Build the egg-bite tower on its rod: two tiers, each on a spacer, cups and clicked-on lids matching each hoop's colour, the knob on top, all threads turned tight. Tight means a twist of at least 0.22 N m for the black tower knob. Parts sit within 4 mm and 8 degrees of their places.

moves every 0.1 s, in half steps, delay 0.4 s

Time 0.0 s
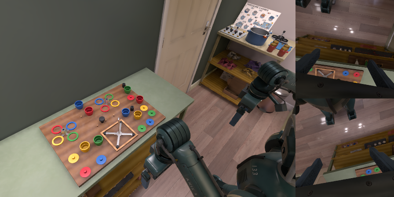C545 R604628361500600500425500434110e671604375 L522638305500600500425500434110e563618253

hold
R500496500 L500496500
R500488500e500488500 L500488500e500488500
R500478500e500474500 L500476500e500476500
R500466500e502464501 L500466500e498464499
R500456500e498460499 L500458500e500458500
R500446500e495458497 L500448500e501454506
R500448500e495458497 L500448500e501454506
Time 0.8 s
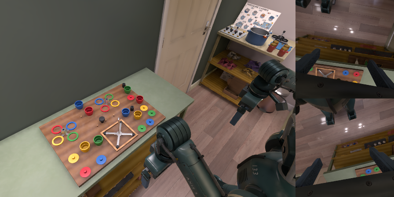C545 R604625361500600500425500434110e671602375 L522635305500600500425500434110e563615253

R500456500e500458500 L500456500e500456503
R500460500e502458501 L500460500e500458500
R500460500e502458501 L500458500e500458500
R500458500e500458500 L500456500e500458500
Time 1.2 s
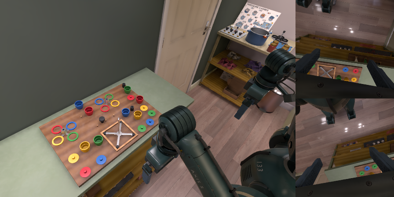C545 R604616361500600500425500434110e671595374 L522626305500600500425500434110e564608254

R500460500e502458501 L500460500e498460499
R500460500e500458500 L500460500e500460497
R500460500e500458500 L500460500e501458498
R500458500e500458500 L500460500e501458498
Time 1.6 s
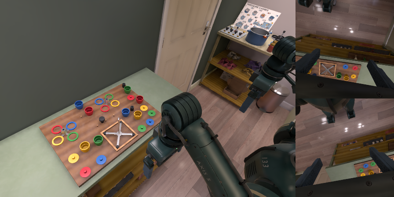C545 R604607361500600500425500434110e671586374 L522616305500600500425500434110e564599254

R500456500e500458500 L500458500e500458500
R500456500e500458500 L500456500e500458500
R500460500e500458500 L500458500e500458500
R500462500e502458501 L500460500e500458500
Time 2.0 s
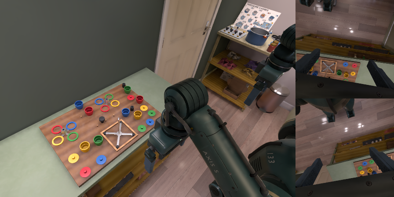C545 R604598361500600500425500434110e671577374 L522608305500600500425500434110e564590254

R500460500e502458501 L500460500e501458498
R500464500e503458502 L500464500e499460494
R500474500e505462503 L500474500e497466493
R500486500e503478502 L500488500e499482494
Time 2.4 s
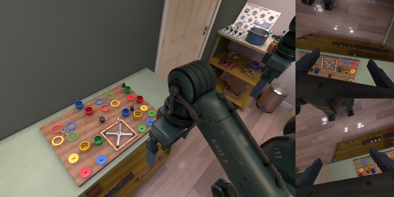C545 R604587361500600500425500434110e671566374 L522597305500600500425500434110e564578254

hold
hold
L500498500
hold
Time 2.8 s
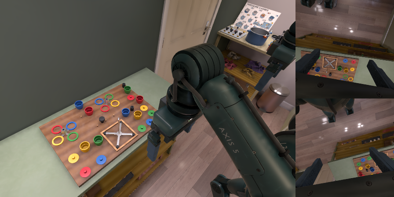C545 R604582361500600500425500434110e671558375 L522592305500600500425500434110e563572253

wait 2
L498500496500502500500
L498502489503504500500
L498504482506508499500
L497508473508512499500e504514471
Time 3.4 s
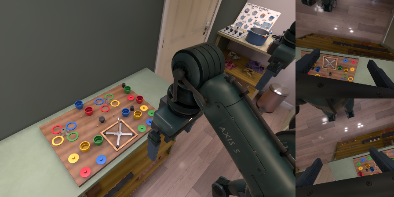C545 R604582361500600500425500434110e671558375 L522592305500600500425500434110e563572253

L497510466511516498500e507516463
L497514463513520499500e503524455
L496520460513524499500e501532451
L496526460516528499500e499540450
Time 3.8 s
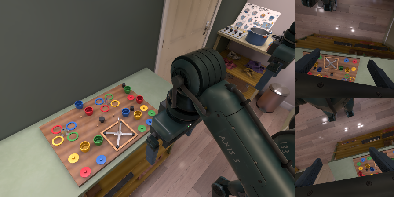C545 R604582361500600500425500434110e671558375 L522592303501600502422502437110e563573251

L500532463518534498500e498548447
L501538468522540501500e496556448
L503542475523544502500e492562450
L506546485524548505500e487568456
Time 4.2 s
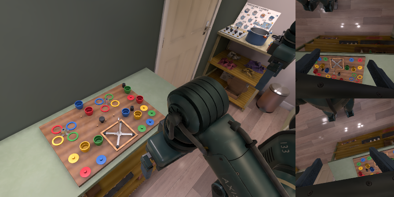C545 R604582361500600500425500434110e671558375 L521597293503599514412509454110e564581239

L507548497527554507500e484574464
L512550511527560510500e480578473
L516548526528564513500e473580483
L521548540530566514500e464582496
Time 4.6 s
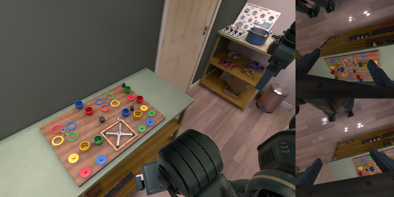C545 R604581361500600500425500434110e671558375 L521604288508596527403513482110e563590230

L526550553528568515500
L526556563523564516500e455576522
L521562564513554512500e451566534
L513566561501542508500e451554544
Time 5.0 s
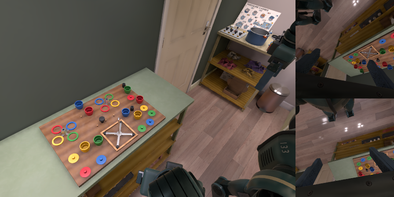C545 R604581361500600500425500434110e671558375 L524615291516589542404504529110e558607224

L506568556493532507500e455542549
Re498498499 L506564553489528509500e459530550
L510556551486526512500e462520554
Re502500501 L512546553486526517500e465510556
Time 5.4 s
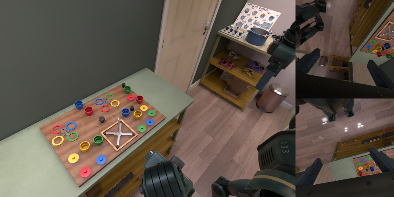C545 R604582361500600500425500434110e671558375 L529630306528586543429489569110e546626231

Re500502500 L513542551484526518500e469502554
Re500502497 L513532547486526520500e473494552
L512526541486524520500e478490551
Re502496501 L512522535486522520500e481484548
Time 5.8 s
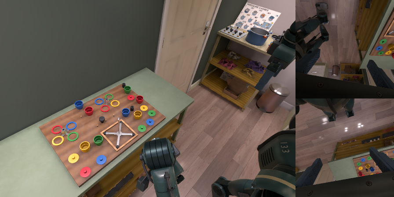C545 R604581361500600500425500434110e671558375 L531642317528592528445491583110e538631242

L509518531486522520500e485480546
L507514527489520519500e488478541
L506508522490516517500e491480533
L504506518491512516500e493482527
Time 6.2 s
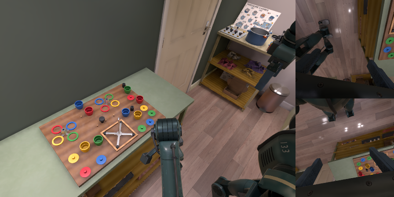C545 R604581361500600500425500434110e672558374 L533648326519597515461493592110e533630251

L502504514492510514500e495482524
L500504510495508511500
L501502506497506508500
L500500503498504503500
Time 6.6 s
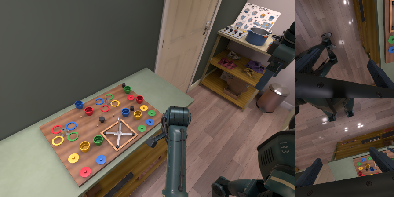C545 R604582361500600500425500434110e671558374 L535651331507600504475498597110e531626259

hold
hold
hold
B501501500
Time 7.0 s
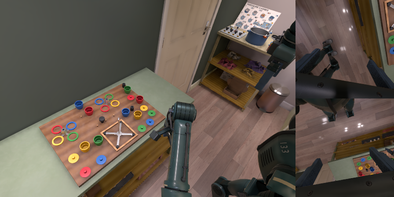C545 R604582361500600500425500434110e671558374 L535651333500600500480500598110e530623263

B503504501
B507508501
B511512502
B515516502
B518520503
B521524503
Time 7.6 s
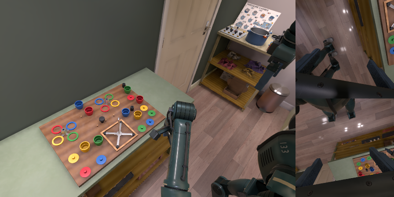C545 R604581361500600500425500434110e670558374 L535651333500600500480500598110e529623263

B523527504
B526530505
B528532505
B530534505
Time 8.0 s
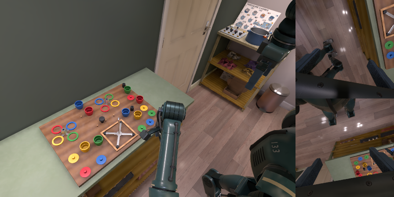C545 R595581361500600500425500434110e661558375 L526651333500600500480500598110e520623263

B532536505
B533538506
B534538506
B534538506
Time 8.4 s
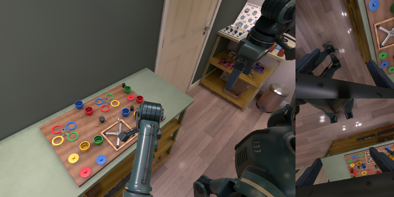C545 R575581359500600500426500433110e638558374 L506651330500600500478500598110e499623260

B534538505
B533538505
B532537505
B531535506
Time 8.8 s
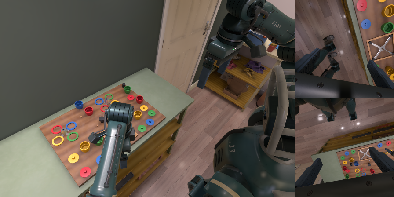C545 R552582358500600500427500431110e615558374 L484651328500600500477500597110e478623258

B529533505
B527531504
B524528504
B522525504
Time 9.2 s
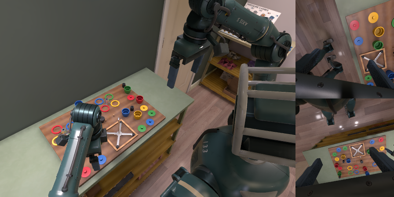C545 R532582356500600500428500430110e598558374 L464651325500600500475500597110e463623255

B519521503
B516518503
B512514502
B508510501
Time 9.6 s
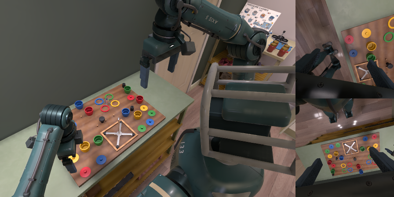C545 R513582355500600500429500429110e579558373 L446651322500600500474500597110e445623253

B505505501
hold
hold
hold
